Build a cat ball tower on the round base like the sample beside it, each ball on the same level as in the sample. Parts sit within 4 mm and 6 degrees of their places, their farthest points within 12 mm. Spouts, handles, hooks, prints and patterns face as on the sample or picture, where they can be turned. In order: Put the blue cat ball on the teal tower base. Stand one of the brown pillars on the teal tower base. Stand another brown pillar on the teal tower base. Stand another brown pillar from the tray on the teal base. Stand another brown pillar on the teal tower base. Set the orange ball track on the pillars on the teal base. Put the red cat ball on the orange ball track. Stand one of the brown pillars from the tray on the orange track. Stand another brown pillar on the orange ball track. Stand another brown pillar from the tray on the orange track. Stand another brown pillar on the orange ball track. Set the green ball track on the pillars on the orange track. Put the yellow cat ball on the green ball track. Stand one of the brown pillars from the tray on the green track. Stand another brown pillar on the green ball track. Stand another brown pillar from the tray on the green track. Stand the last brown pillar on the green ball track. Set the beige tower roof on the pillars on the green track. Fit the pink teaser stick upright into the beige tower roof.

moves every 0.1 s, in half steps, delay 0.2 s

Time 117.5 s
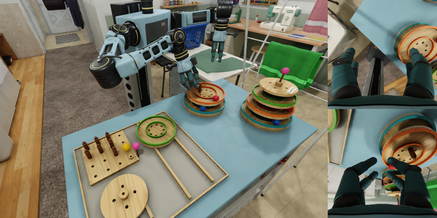C539 R530599408538591485538500592021t519481631i519519631m481518631r481482631e443566382 L572587470500600500478500403111t519566631i519434631m481434631r481566631e585548544

R387514401500542500500
R386514402499542501500
R383514408499544501500
R381512409499544501500
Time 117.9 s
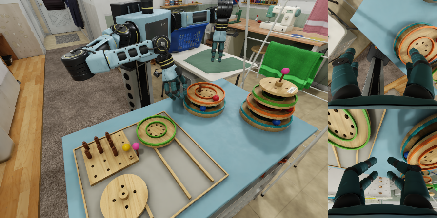C539 R513602390534591477558499582021t519481631i519519631m481519631r481482631e420559386 L572587470500600500478500403111t519566631i519434631m481434631r481566631e585549544

R378512412499546501500
R377512413499544501500e428450570
R377512416500544500500e438458568
R374512419500544500500e447468566
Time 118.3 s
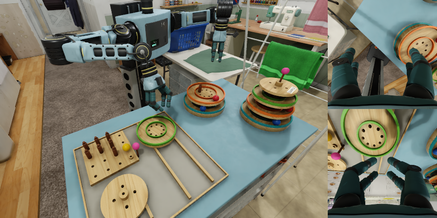C539 R493604374527591469576499565021t519481631i519519631m481519631r481482631e402548396 L572587470500600500478500403111t519566631i519434631m481434631r481566631e585549544

R373514423500544500500e458468560
R371514424500542503500
R370514429500542503500
R368514430499540501500
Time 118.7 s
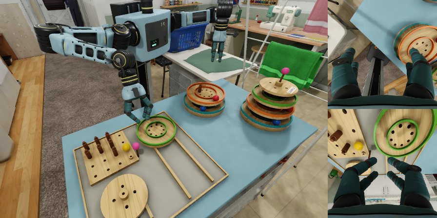C539 R473606360519591464590499544021t519481631i519519631m481519631r481482631e392542408 L572587470500600500478500403111t519566631i519434631m481434631r481566631e585548544

R367516434499538501500
R367518437499536501500
R372522443500534500500e491498520
R381526449499530501500
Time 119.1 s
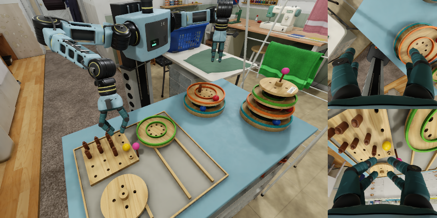C539 R452609348510591461597499523021t519481631i519519631m481519631r481482631e388537415 L572587470500600500478500403111t519566631i519434631m481434631r481566631e585548544

R396534459499526501500
R413538467499520501500
R440544478
R462544487
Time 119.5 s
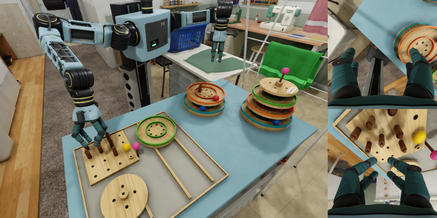C539 R432614339503591460600499506021t519481631i519519631m481519631r481482631e387537419 L572587470500600500478500403111t519566631i519434631m481434631r481566631e585548544

R482540495
R492530500
R497518503
hold
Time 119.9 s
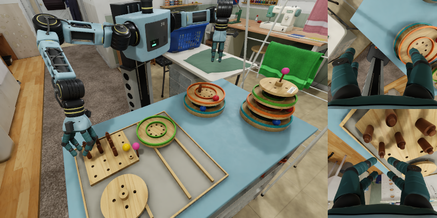C539 R423621335501591459600500501021t519481631i519519631m481519631r481482631e387538417 L572587470500600500478500403111t519566631i519434631m481434631r481566631e585548544

hold
hold
hold
hold
R503498503
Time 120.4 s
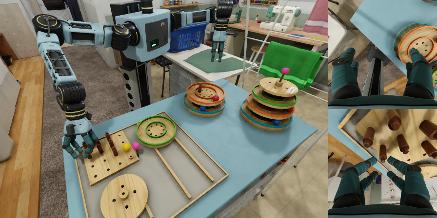C539 R423623335500591459600500500021t519481631i519519631m481519631r481482631e388538416 L572587470500600500478500403111t519566631i519434631m481434631r481566631e585548544

hold
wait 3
Rt500505500i500494500m500496500r500505500
R499498504
Rt500505500m500496500r500505500
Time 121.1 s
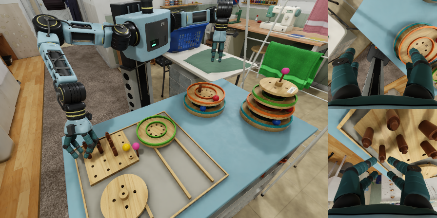C539 R423623335500591459600500500021t519481631i519519631m481519631r481482631e388538416 L572587470500600500478500403111t519566631i519434631m481434631r481566631e585548544

Rt500505500i500496500m500496500r500504500
R500498503t500503500m500496500
Rt500505498i500490497m500492498r500509497
R500490503i500490496m500493497
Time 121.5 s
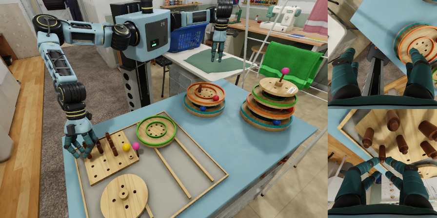C539 R423623336500591459600500501010t519487631i519513632m481514631r481487631e388538416 L572587470500600500478500403111t519566631i519434631m481434631r481566631e585548544

R500476503t500506498i500489496m500493497r500508497
R501454504r500505498
R506432506500498500500i500493497m500498499r500503499
R517410512500492500500t500504499i500494498m500499500r500501500e488492528
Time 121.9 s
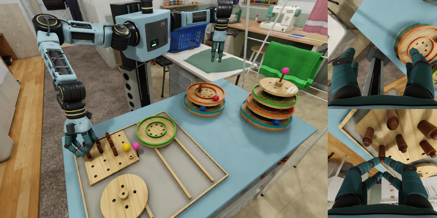C539 R423622335500591459600500500005t519489631i519510631m481508629r481494629e387538417 L572587470500600500478500403111t519566631i519434631m481434631r481566631e585548544

R532392519500484500500i500495498
R552390531500476500500
R576398544500470500500m500499500
R595418555500468500500t500503499i500495498m500500501r500500499
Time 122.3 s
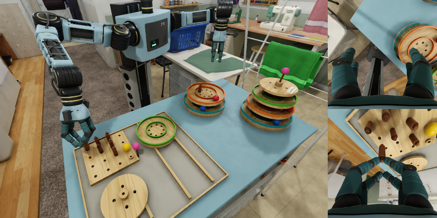C539 R426607337502591459600500505005t519489631i519510631m481508629r481494629e386536421 L572587470500600500478500403111t519566631i519434631m481434631r481566631e585548544

R612438564500466500500
R620460570500464500500t500502499i500496499m500501500r500499500
R626478573500462500500i500497499m500502500r500498501
R627492574501462499500t500501499i500498499
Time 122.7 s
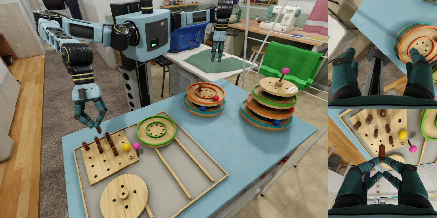C539 R442594346509591460597500523006t519489631i519510631m481509630r481494629e385534424 L572587470500600500478500403111t519566631i519434631m481434631r481566631e585548544

R626498576501462499500i500497499
R627502577501460499500t500503499i500495498m500499500r500501500e525526440
R627504580501458499500t500506498i500492497m500495498r500505498
R627506580500458497500t500507498i500489496m500492497r500507497
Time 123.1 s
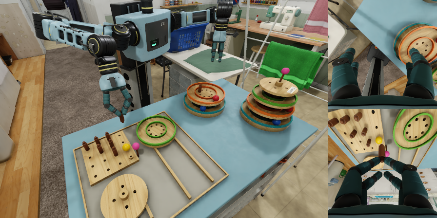C539 R462592357517591463591501542006t519488631i519511631m481511630r481492630e387535418 L572587470500600500478500403111t519566631i519434631m481434631r481566631e585548544

R625504580500458497500i500490496
R626504581500458497500t500505498i500491496m500496498r500503498
R623504581501458499500t500504498i500493497m500499499r500502499
R625504583501460499500t500503499i500495498m500501500r500500501
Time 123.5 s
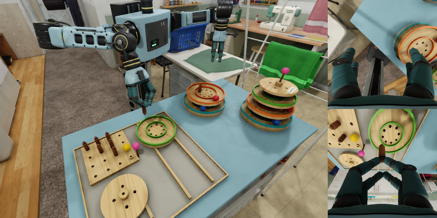C539 R483593370525591468578501562005t519489631i519510631m481507629r481495629e394540407 L572587470500600500478500403111t519566631i519434631m481434631r481566631e585548544

R622504583500460500500t500502499i500496498r500499500
R622504583499460499500t500503499i500495498
R620502584499460499500e634584437
R619502585500462497500r500501500
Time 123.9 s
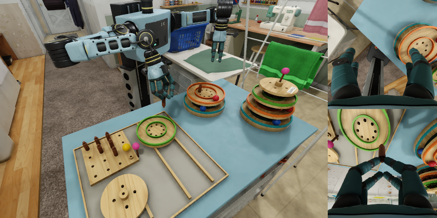C539 R503594383531592475562501578006t519489631i519511631m481509629r481494629e408551392 L572587470500600500478500403111t519566631i519434631m481434631r481566631e585548544

R620502587501462499500
R619504588500464500500
R617506587500466500500i500494498m500499500
R613508585499468499500t500504499m500498500r500502500
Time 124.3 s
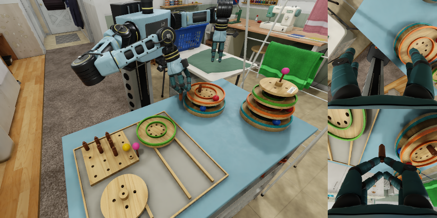C539 R523595397536592482544500590006t519489631i519511631m481509629r481494629e431564383 L572587470500600500478500403111t519566631i519434631m481434631r481566631e585549544

R606510581500470497500i500493497r500502499
R595512572500474497500
R584514564500478497500i500494498
R567518552500484497500t500503499i500495499m500501500r500499500
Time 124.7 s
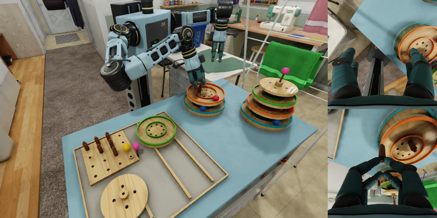C539 R542596410538592489527500596005t519489631i519510631m481508630r481494629e454571383 L573587470500600500478500403111t519566631i519434631m481434631r481566631e585549544

R553524540t500502499i500497499
R535524527m500502501r500498501
R520524517r500498501
R507518507t500501500i500497499m500502501
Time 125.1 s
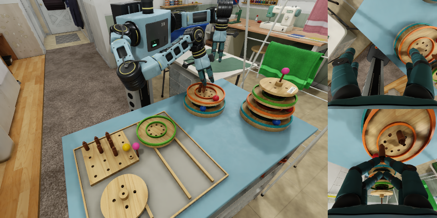C539 R553600419540591492519500598006t519489631i519511631m481509630r481493629e467573387 L573587470500600500478500403111t519566631i519434631m481434631r481566631e585549544

hold
Rm500501500
Ri500498499r500499500
R499500501
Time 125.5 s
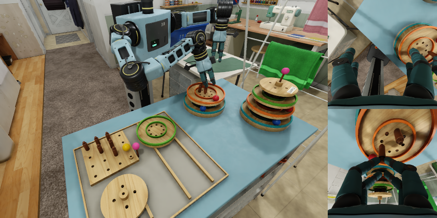C539 R555603420540591492519500598007t519488631i519511631m481511631r481492630e470575388 L573587470500600500478500403111t519566631i519434631m481434631r481566631e585549544

Rm500501500
hold
hold
R497500500
Rm500499500
Rt500502499i500497499
Rr500501500
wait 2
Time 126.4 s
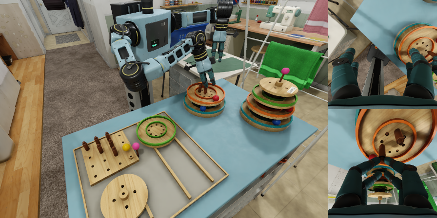C539 R555603420540591492519500598007t519488631i519511631m481511631r481491630e469575388 L573587470500600500478500403111t519566631i519434631m481434631r481566631e585549544

R496508501i500496499
R496516501
R496522501i500497499
R497520500
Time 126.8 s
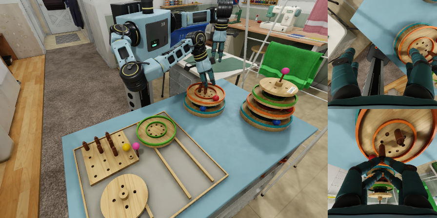C539 R555604420540591492519500598006t519489631i519511631m481511631r481492630e469575388 L573587470500600500478500403111t519566631i519434631m481434631r481566631e585549544

R500520500
R501520499r500499500
R501524499
R503526500
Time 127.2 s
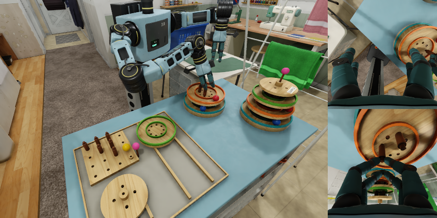C539 R555607420540591492519500598006t519489631i519511631m481511631r481492630e468577388 L573587470500600500478500403111t519566631i519434631m481434631r481566631e585549544

R503526500r500501500
R503522500t500503499i500495498m500498499r500502499
R501522499m500497499r500503499
Rt500505499i500492498m500495498r500505498
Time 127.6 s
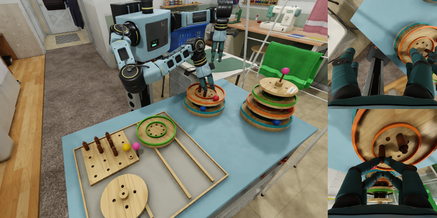C539 R555610420540591492519500598006t518489631i519510631m481511631r481492630e468578388 L572587471500600500478500403111t519566631i519434631m481434631r481566631e585549544

R501522499i500491497m500495498r500505498
R501520499
R499508501
R496496501
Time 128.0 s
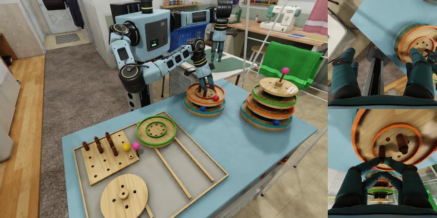C539 R555610420540591492519500598005t518489630i519510630m481508629r481495629e468578389 L572587471500600500478500403111t519566631i519434631m481434631r481566631e585549544

R496494501
R496494501
hold
Rt500505498
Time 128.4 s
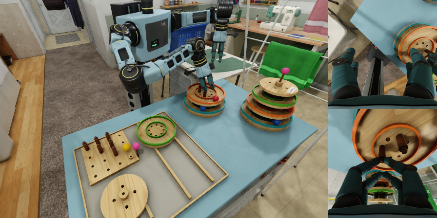C539 R555609420540591492519500598005t518489631i519510631m481508629r481495629e468578388 L573587470500600500478500403111t519566631i519434631m481434631r481566631e585549544

Rt500504498i500493497m500499499r500501499
Rt500503498i500495498m500501500r500499500
Rt500503499i500496499
Rm500501501r500499501
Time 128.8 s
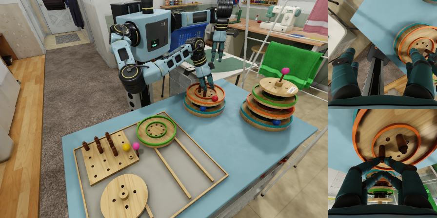C539 R555609420540591492519500598005t518489631i519510631m481508629r481494629e468578388 L573587470500600500478500403111t519566631i519434631m481434631r481566631e585549544

Ri500494498m500499500r500501500
hold
hold
hold
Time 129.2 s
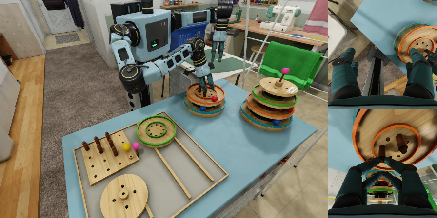C539 R555609420540591492519500598006t518488631i519510631m481509630r481494629e468578388 L573587470500600500478500403111t519566631i519434631m481434631r481566631e585549544

R499496501t500503499i500496498m500500499r500499500
R497492500t500501499i500498499m500500499r500499500
R497476500t500499500i500501500m500501500
R493460498t500497500i500503500m500503501r500497500
R479448487500502500500t500495500i500505500m500505501r500495500
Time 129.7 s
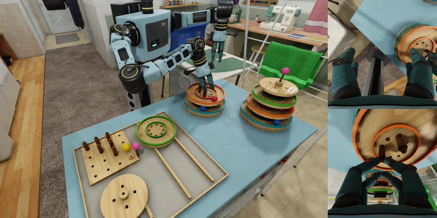C539 R555609420540591492519500598006t518488631i519511631m481509629r481493629e468578388 L573587470500600500478500403111t519566631i519434631m481434631r481566631e585549544

R459450472500506500500t500494500i500507500m500507501r500491501
R433458451500514500500i500506500m500507501r500491501
R413468434500520500500r500493501e410476473
R398480421499526501500e389472474
